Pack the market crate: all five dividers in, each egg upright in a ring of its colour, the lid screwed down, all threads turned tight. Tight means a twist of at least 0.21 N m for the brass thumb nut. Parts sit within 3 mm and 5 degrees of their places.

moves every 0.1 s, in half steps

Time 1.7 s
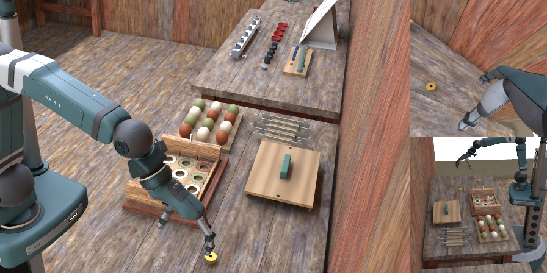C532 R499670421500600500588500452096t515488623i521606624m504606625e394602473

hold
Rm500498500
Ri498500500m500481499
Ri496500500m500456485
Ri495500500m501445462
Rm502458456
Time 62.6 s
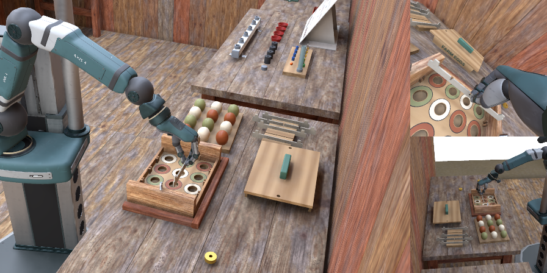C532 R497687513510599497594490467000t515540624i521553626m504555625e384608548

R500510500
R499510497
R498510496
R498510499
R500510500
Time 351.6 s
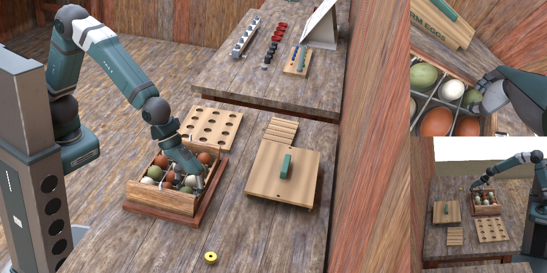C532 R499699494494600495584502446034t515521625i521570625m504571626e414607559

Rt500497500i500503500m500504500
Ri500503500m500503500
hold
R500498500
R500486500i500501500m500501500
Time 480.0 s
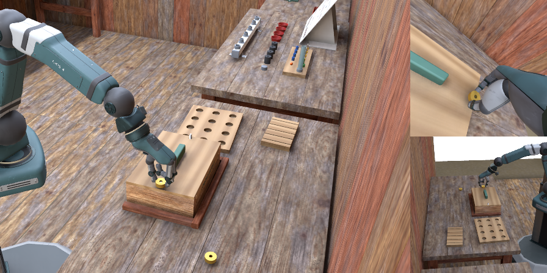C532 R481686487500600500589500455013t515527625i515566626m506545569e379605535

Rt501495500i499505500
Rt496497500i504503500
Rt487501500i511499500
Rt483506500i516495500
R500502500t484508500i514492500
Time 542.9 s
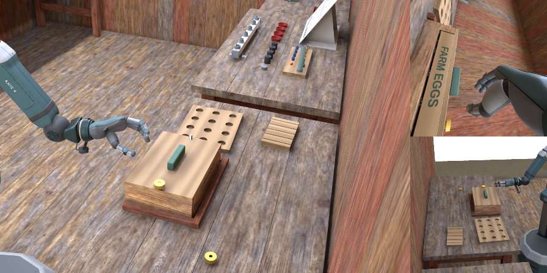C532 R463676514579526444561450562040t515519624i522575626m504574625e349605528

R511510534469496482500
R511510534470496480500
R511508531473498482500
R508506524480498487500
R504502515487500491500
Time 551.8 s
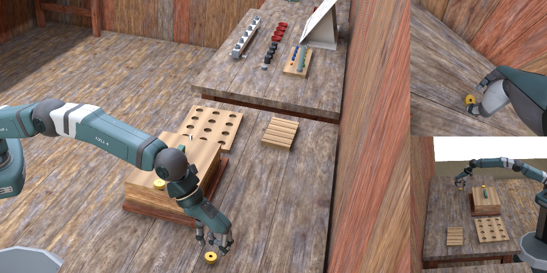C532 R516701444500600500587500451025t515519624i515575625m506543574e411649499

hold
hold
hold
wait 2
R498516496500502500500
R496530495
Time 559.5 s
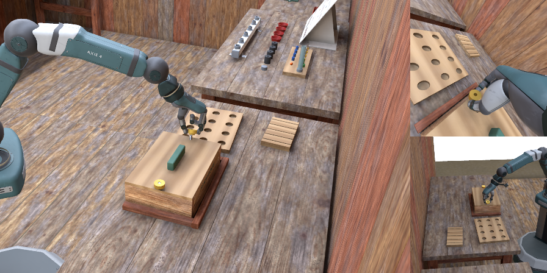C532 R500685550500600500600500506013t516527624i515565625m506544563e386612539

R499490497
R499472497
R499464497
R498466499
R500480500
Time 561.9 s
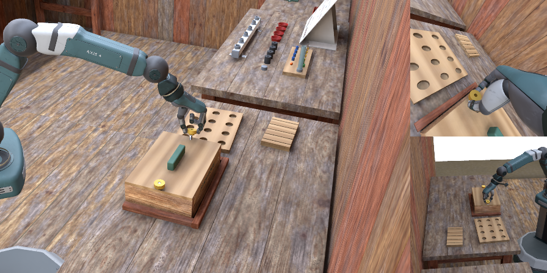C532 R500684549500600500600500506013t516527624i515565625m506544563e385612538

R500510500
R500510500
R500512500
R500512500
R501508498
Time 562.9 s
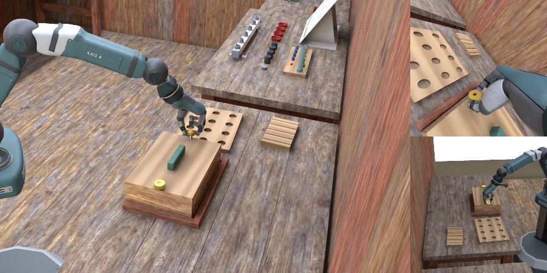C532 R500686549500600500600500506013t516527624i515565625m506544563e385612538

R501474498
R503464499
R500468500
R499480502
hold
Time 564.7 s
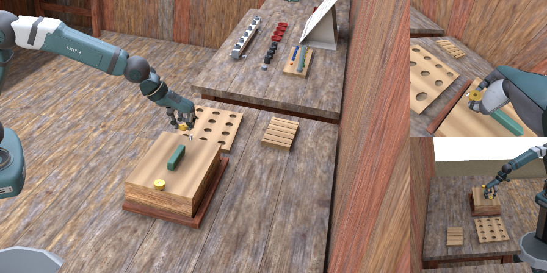C532 R492679546511597520597494477013t515527624i515565625m506544563e374607537

R476500486519524493500
R476500486519524493500
R477500487519522493500
R477500487519522493500
R477502487519522493500
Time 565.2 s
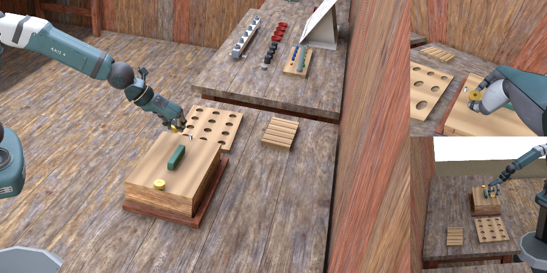C532 R487679543523591533589494455013t515527624i515565625m506544563e365604536

R478504486516520494500
R483512489513514494500
R487522494509510497500
R495528497
R499528497
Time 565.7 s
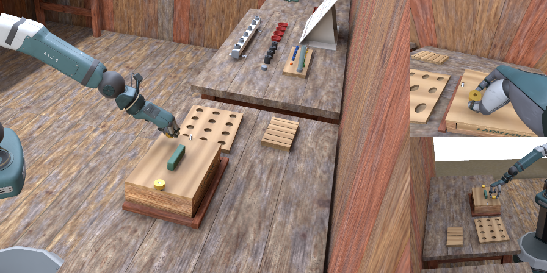C532 R484684541530587539584495446013t515527624i515565625m506544563e362604536

R500518500500500500500
hold
hold
hold
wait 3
R500502500501502498500
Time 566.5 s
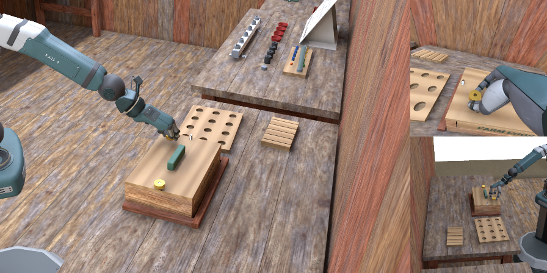C532 R484685541530587539584495446013t515527624i515565625m506544563e363604536

R500506500502502497500
R500508500t501509498i501492498m500501500
R500506500501502498500
R500506500504502498500
R498506499
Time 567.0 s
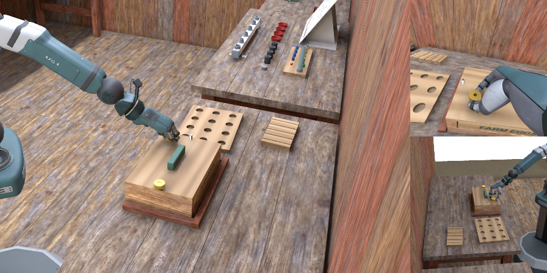C532 R484687541533586540583494444013t515527624i515565625m506545562e363604536

R498506499501502498500
R500504500501502498500
hold
R500502500t501507499i501494499
Rt500502500i500498500
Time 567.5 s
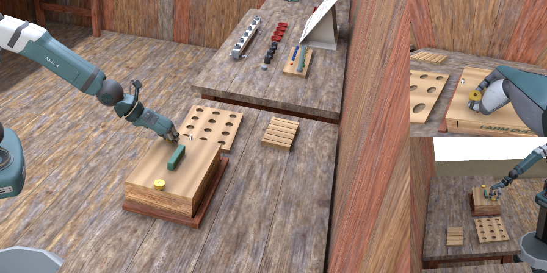C532 R484688541534585540582494444013t516527624i515566626m506545562e363604536

Rt500499500i500501500
Rt500496500i500503500
Rt499494500i500504500
Rt499491500i500508500m500499505
Rt499491500m500498507
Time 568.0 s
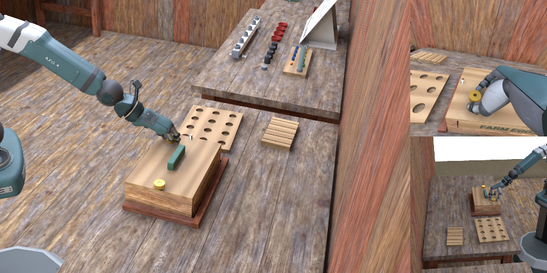C532 R484688541534585540582494444022t516521624i515573626m506544565e363604536

Rt499492500i500504500m500498507
Rt499493500m500500506
Rm500500505
R500498500
R500484500t499498500
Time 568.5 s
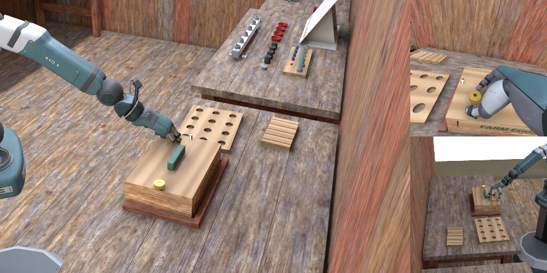C532 R484687541533585540582494444030t515514624i515575626m506543574e363604536

R500468500t499500500
R502468501494494501500t500504500
R502476501488488504500t500505500
R503488502483484508500
R503494502480480508500
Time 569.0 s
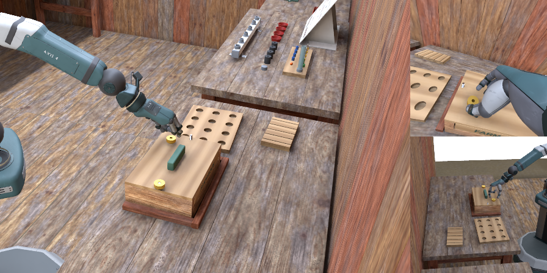C532 R484682541527590535587492452026t515518624i515575626m506543574e361603536

R503496502479478510500
R503496502479478510500
R504496505480478508500
R504498505480478508500
R503498502480478508500
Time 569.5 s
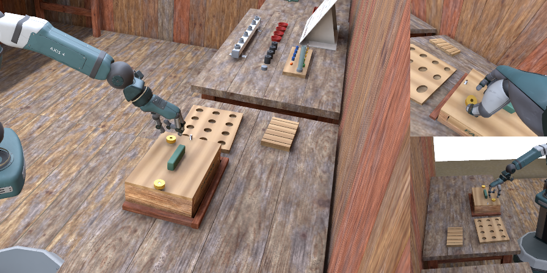C532 R484681542513597520596493472025t515519624i515575626m506543574e365604536

R503496502480478508500
R502496504482478509500
R502498504482478509500
R502498504483476508500
R502498504484478506500
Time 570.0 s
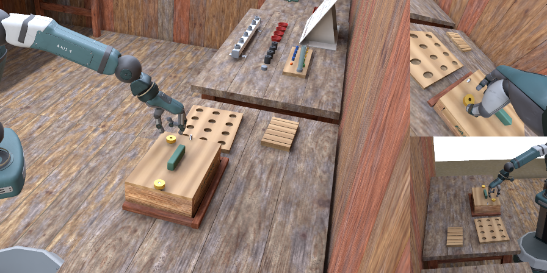C532 R484680542503600505600497494025t515519624i515575626m506543574e368605536

R501500503488482507500
R501500503492488504500
R502500501496494502500
R500498500
hold
hold
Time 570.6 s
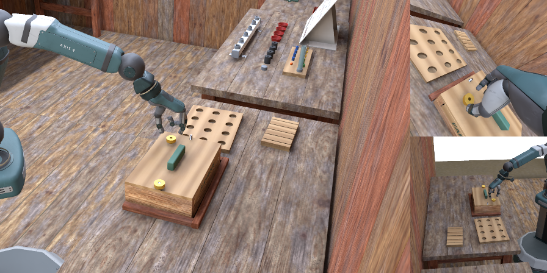C532 R484680542500600500600500502025t515519624i515575626m506543574e370606536

hold
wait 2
R500516500
R502530501
R502532501
R500526500
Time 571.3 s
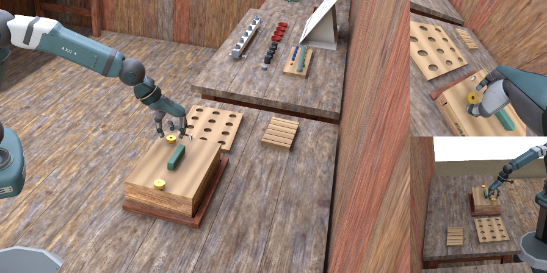C532 R484685542500600500600500501025t515519624i515575626m506543574e371606536

R500516500
R500508500
hold
hold
Rt500504500i500493499
hold
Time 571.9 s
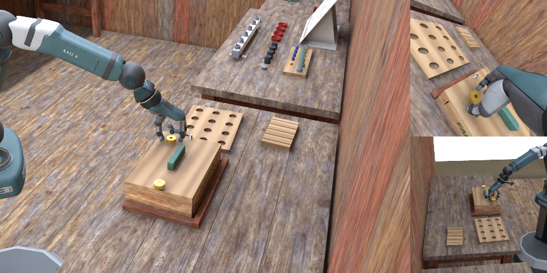C532 R484687542500600500600500501024t515519624i515574626m506543574e372606536

Rt500504500i500494500
Rt500504500i500496500
Ri500496500
Rt500504500i500495500
Rt500504500i500495500
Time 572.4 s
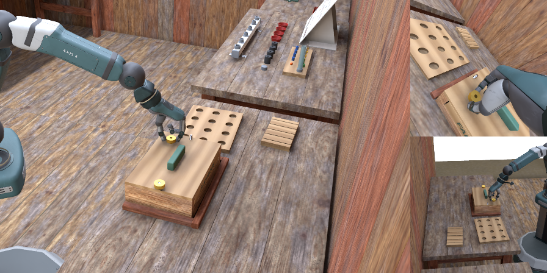C532 R484687542500600500600500501015t515524624i515566625m506543574e372606536

Rt500501500i500499500
Rt500505499i501496498m500500499
Rt500509498i501492497m500500497
R500496500
R500478500t501509498i501491498m500500497
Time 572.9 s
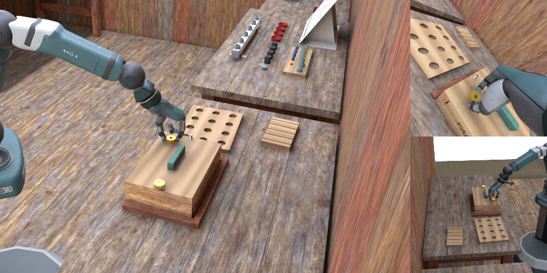C532 R484687542500600500600500501013t515526624i515565625m506543571e372606536

R502460501m500500497
R517458507500498500500m500500497
R536468514m500500497
R553482521500496500500
R559492523500496500500m500500497
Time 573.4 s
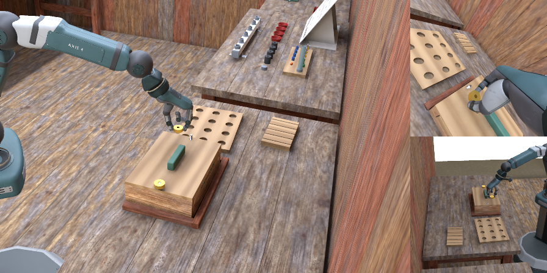C532 R491679545500600500600500503013t516526624i515565625m506543567e376608537

R552498520500496500500
R536500514t500508498m500500497
R516498508
R505498503
Rm500501499
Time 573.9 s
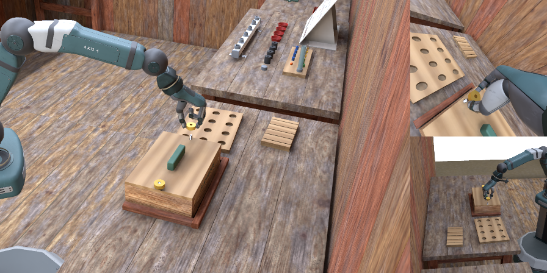C532 R499678548500600500600500505013t516526624i515565625m506544564e384611538

hold
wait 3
R500502500
R500506500
R500508500
R500510500
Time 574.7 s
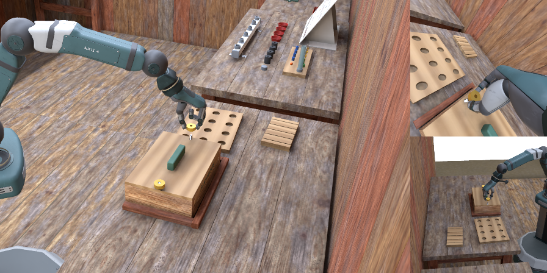C532 R499679548500600500600500505014t516526624i515565625m506544563e384611538

R500510500
R500510500
R500508500
R500508500
R500510500
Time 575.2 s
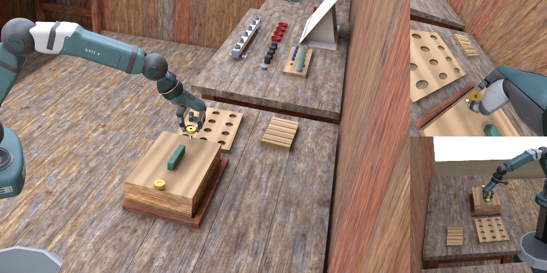C532 R499682548500600500600500505014t516526624i515565625m506544563e384612538

R500510500
R500510500
R500510500
R500510500
R500508500
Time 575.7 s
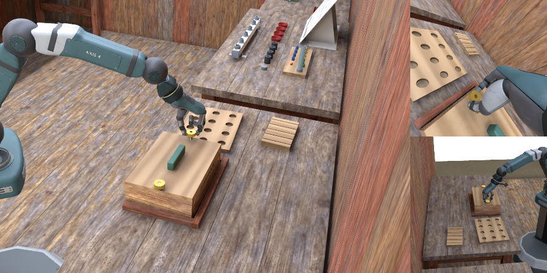C532 R500685548500600500600500505014t515526624i515565625m506544563e385612538

R500506500
hold
hold
hold
Rt500504499i500497499m500500501
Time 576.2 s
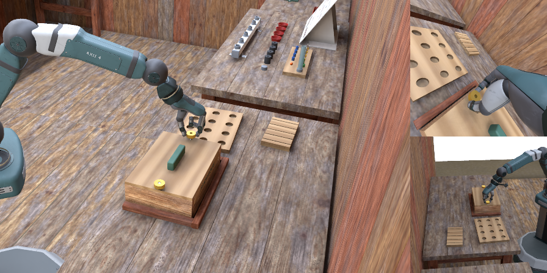C532 R500686548500600500600500505013t515526624i515565625m506544563e385612538

Rt500496500i500504500m500500502
Rt498495500i502505500m500500503
Rt493497500i508502500m500500503
Rt486502500i513498500
Rt484507500i515493500m500500502
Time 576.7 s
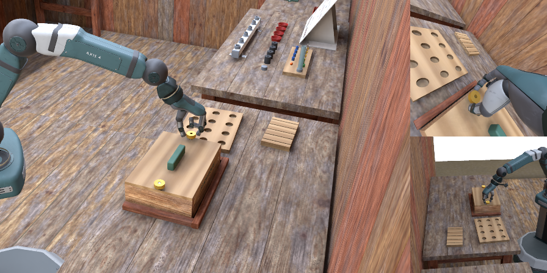C532 R500686548500600500600500505019t508522624i523568625m506544567e385612538

Rt489509500i510492500
Rt498509500i503491499m500500502
Rt505510499i496490498
Rt508510499i494490498
Rt508506500i495494499
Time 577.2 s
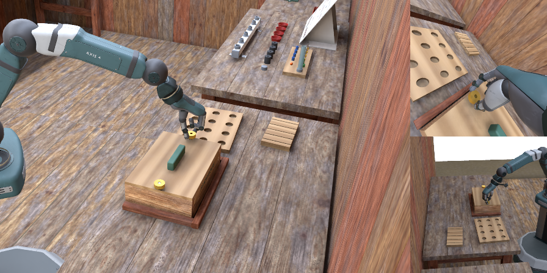C532 R499686548500600500600500505003t500533624i530557625m506544569e385612538

Rt508504500i495495498m500500501
Rt509504500i494496498
Rt510504499i494496498
Rt511505498i493496497
Rt512505498i493495497
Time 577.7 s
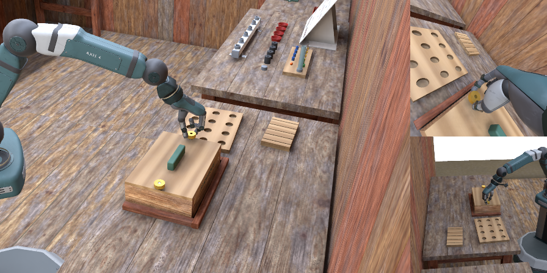C532 R500686548500600500600500505009t505529624i525562625m506544570e385612538

Rt512507498i493494498
Rt511508498i494493498
hold
Rt504498500i497501500
Rt503495500i499504500
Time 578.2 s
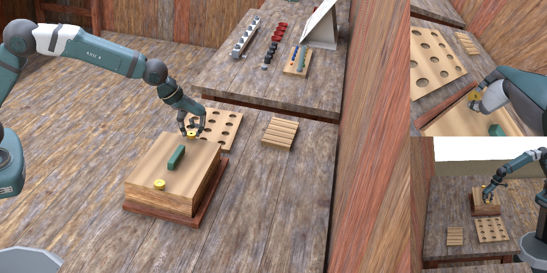C532 R500686548500600500600500505013t515526624i515565625m506544570e385612538

Rt501495500i499505500
Rt496497500i504503500
Rt488501500i511499500
Rt483506500i516494500
Rt484508499i514492499
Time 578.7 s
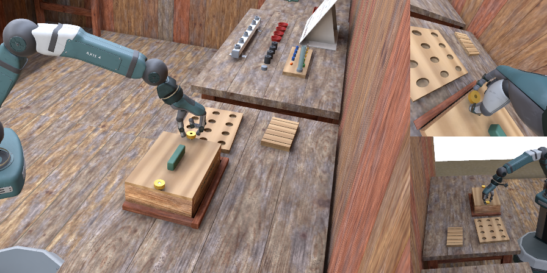C532 R499686548500600500600500505017t506524625i525567626m506544570e385612538

Rt493509499i507492499
Rt502509500i499491499
Rt507510499i494490498
Rt508506500i494492498
Rt508505500i495494498
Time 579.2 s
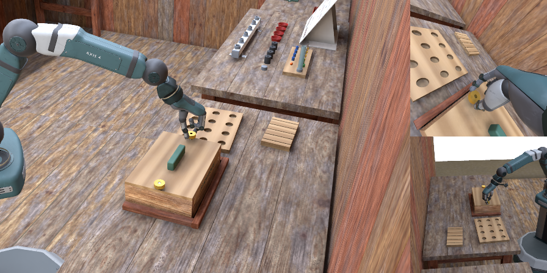C532 R499686548500600500600500505003t501533624i530558625m506544570e385612538

Rt508504500i495495498
Rt509504499i494495498
Rt511504498i493496497
Rt512505498i492495497
Rt512506498i492494497
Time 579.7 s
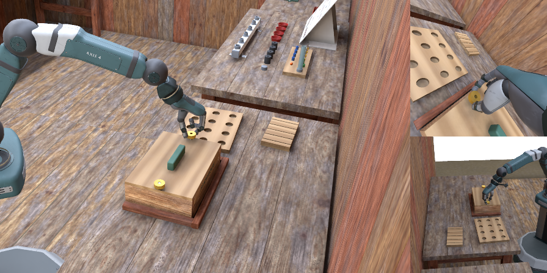C532 R500686548500600500600500505010t506528624i523563625m506544570e385612538

Rt511508498i493493498
Rt510509498
Rt506500500i497500500
Rt504497500i499502500
Rt502495500i499504500
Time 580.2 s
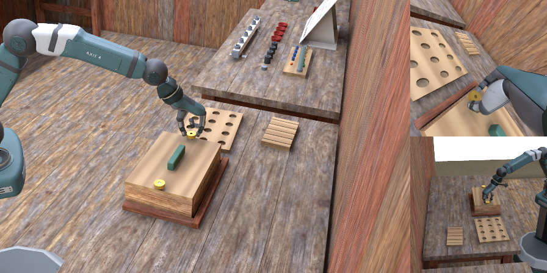C532 R500686548500600500600500505015t516525624i515567626m506544570e385612538

Rt498496500i501503500
Rt491499500i508501500
Rt484504500i514496500
Rt483508500i516493500
Rt489509499i510492499
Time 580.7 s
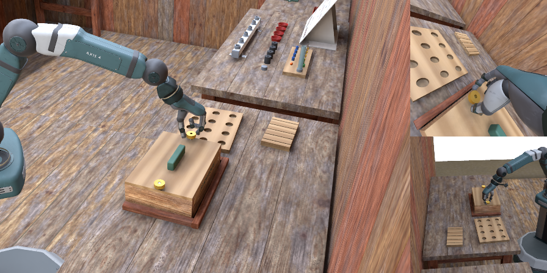C532 R500686548500600500600500505015t502525625i528566626m506544570e385612538

Rt498509500i502491499
Rt506510499i496490498
Rt508509499i494490498
Rt508505500i495493498
Rt508505500i494494498
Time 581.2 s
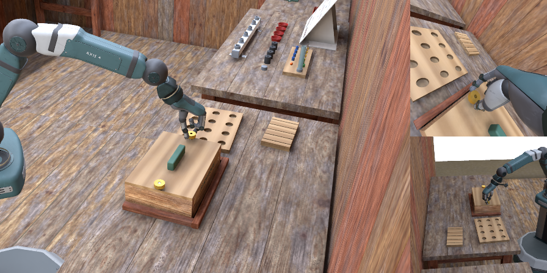C532 R500686548500600500600500505004t501533624i530558625m506544570e385612538

Rt509504499i494495497
Rt511504499i493495497
Rt512505498i493495497
Rt512506498i492494497
Rt512507498i492493498
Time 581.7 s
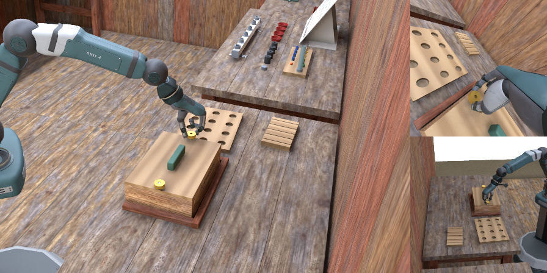C532 R500686548500600500600500505011t507528624i522564625m506544570e385612538

Rt511508498
Rt509509498
Rt504499500i498501500
Rt503495500i499504500
Rt500495500
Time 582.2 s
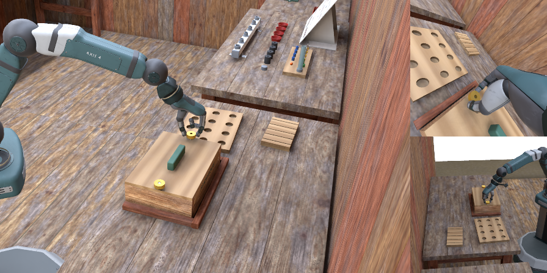C532 R500686548500600500600500505016t516525624i515567626m507544570e385612538

Rt494497499i505502499
Rt486502500i512498500
Rt483506500i516494500
Rt487509500i513492500
Rt495509500i505491499
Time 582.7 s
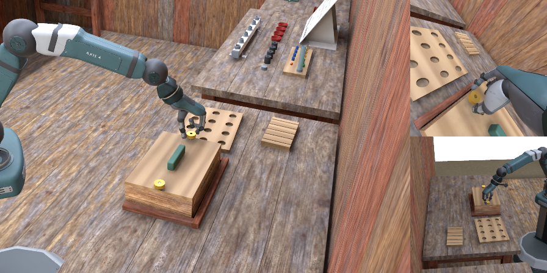C532 R500686548500600500600500505012t500527624i531564626m506544570e385612538

Rt503510499i498491498
Rt507510499i494490497
Rt508506500i494493498
R500500500t508505500
Rt509505499i495494498
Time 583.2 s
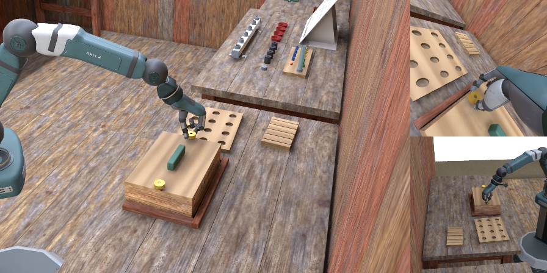C532 R500686548500600500600500505005t501532624i529559625m506544570e385612538

Rt510504499i494495498
Rt511504498i492495497
Rt512505498i492494497
Rt512507498i492493497
Rt512508498i494492497
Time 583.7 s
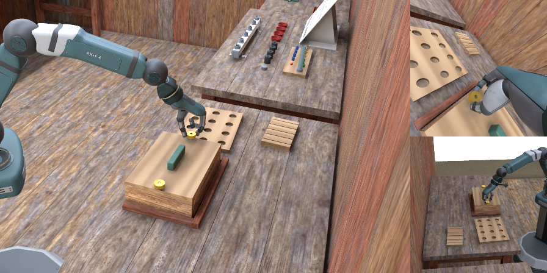C532 R500686548500600500600500505013t511526624i519565625m506544570e385612538

R498500499i496491498
Rt505500500i498500500
Rt502497500i499503500
Rt501496500i499503500
Rt497497500i503502500
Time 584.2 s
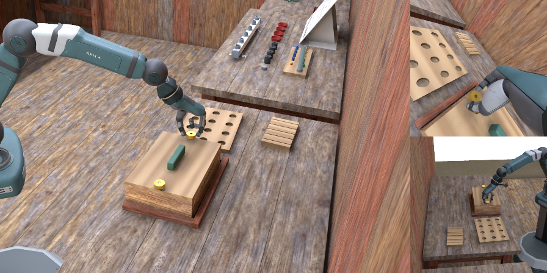C532 R499686548500600500600500505018t517523624i515569626m507544570e385612538

Rt489500500i509500500
Rt483504500i515495500
Rt484508500i515492500
Rt491509499i508492499
Rt500510499i500491498
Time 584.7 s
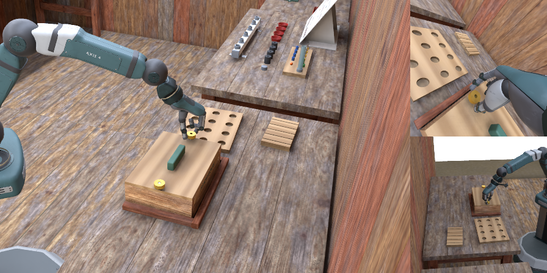C532 R499686548500600500600500505008t498530624i532561625m506544570e385612538

Rt507510499i495490498
Rt508509499i494491498
Rt508505500i495494498
Rt509504500i495495498
Rt510504500i494495498
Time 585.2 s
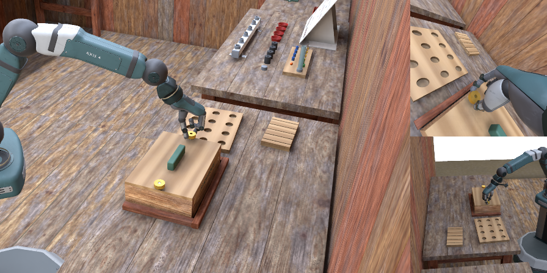C532 R499686548500600500600500505005t502531624i528559625m506544570e385612538

Rt511504499i494496498
Rt512505498i493495497
Rt512506498i493494497
Rt511507498i493493497
Rt510508498i495492498
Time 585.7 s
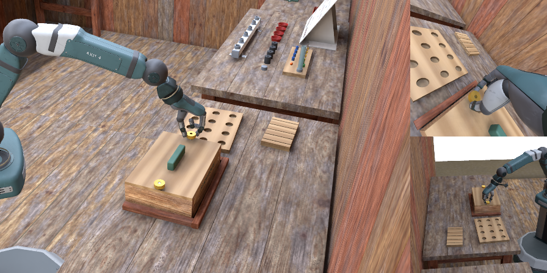C532 R500686548500600500600500505012t512527624i518565625m506544570e385612538

hold
Rt504497500i498502500
Rt503494500i499505500
Rt500495500i500504500
Rt492497500i506502500
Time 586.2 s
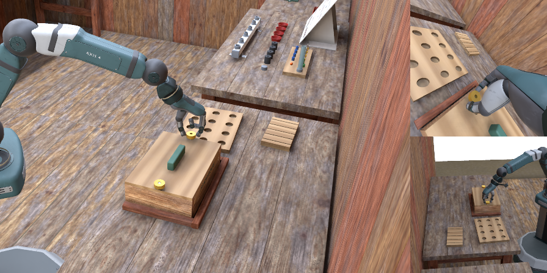C532 R499686548500600500600500505019t517522624i515569626m506544570e385612538

Rt485503500i513497500
Rt482507500i516493500
Rt488509499i512492499
Rt497509500i504491499
Rt505510499i497490498
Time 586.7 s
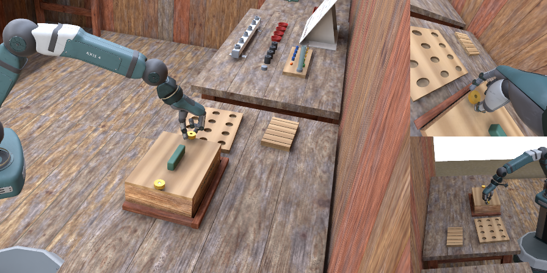C532 R499686548500600500600500505006t499531624i532559625m506544570e385612538

Rt508510500i494490498
Rt508506500i495494499
Rt508504500i495495498
Rt508504499i494495498
Rt510504498i494496497
